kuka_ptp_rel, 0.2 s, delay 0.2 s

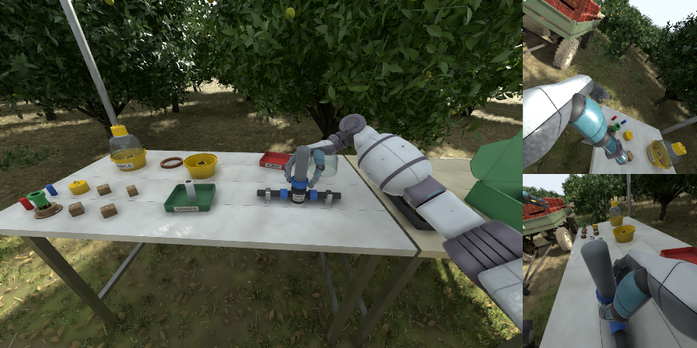R joints 101 35 -43 71 109 -93 -11, 803 -154 83, -57 34 -75, 52 85 -1, 57, tips 22 20 153, 35 96 154, 9 97 154. L joints 14 74 56 140 38 -106 141, 551 591 296, 88 11 -46, 19 -97 14, 119, tips 21 13 152, 30 -130 154, 6 -130 154. Torso joints 269. Base. Head -1 30. Camera 272 -2 421, 86 -2 -51, -3 -100 0

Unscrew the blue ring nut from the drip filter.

R: PTP_REL {A1 -3.32, A2 5.62, A3 -0.19, A4 10.77, A5 -10.38, A6 11.38, A7 19.24}
R: GRIP(67.0)
R: SET_thumb({thumb_x -0.9, thumb_y 1.0, thumb_z 0.2})
L: PTP_REL {A1 0.00, A2 0.08, A3 -0.03, A4 0.01, A5 0.02, A6 -0.03, A7 0.07}
